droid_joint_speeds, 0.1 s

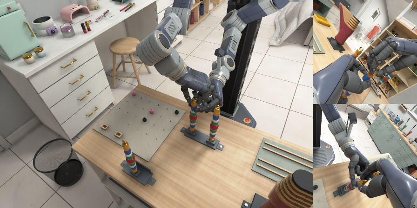R joints -17 80 -5 18 41 -108 -101, 560 47 194, 0 0 -100, -61 79 0, 13, tips 15 31 125, 24 58 126, 7 60 126, -10 40 66, -21 39 60. L joints 81 -47 -70 96 89 -4 -51, 556 48 155, 85 -50 -17, -51 -86 0, 6, tips 15 -33 124, 15 -62 125, 7 -45 63, -10 -43 56, -22 -42 51. Torso joints 557. Base. Camera 992 237 652, -55 -45 -71, -55 83 -9

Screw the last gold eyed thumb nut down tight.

[0.04, -0.24, 0.08, 0.47, 0.01, -0.01, 0.41, 1.00, 0.003, 0.030, -0.008, 0.001, 0.009, -0.004, 0.000, -0.014, -0.004, 0.000, 0.000, 0.000, 0.000, 0.000, 0.000, 0.00, 0.00, 0.00, 0.00, 0.00, 0.00, -0.01, 1.00, 0.000, 0.000, 0.000, 0.000, 0.000, 0.000, 0.000, 0.000, 0.000, 0.000, 0.000, 0.000, 0.000, 0.000, 0.000, -0.001, 0.000, 0.000, 0.00]
